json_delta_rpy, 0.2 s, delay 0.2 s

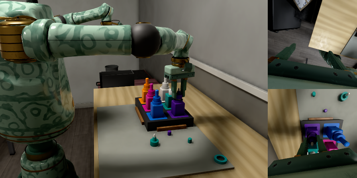R 567 -106 135, 0 0 -100, -99 -13 0, 29. L 366 458 254, 1 0 -100, 0 -100 0, 110. Base. Camera 196 -868 449, 22 92 -33, 97 -24 -2

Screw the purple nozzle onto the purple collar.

{"right": {"position": {"x": 0.1, "y": 0.0, "z": 0.0}, "rotation": {"roll": 0.2, "pitch": 0.3, "yaw": 0.1}, "grip": 0.40}}
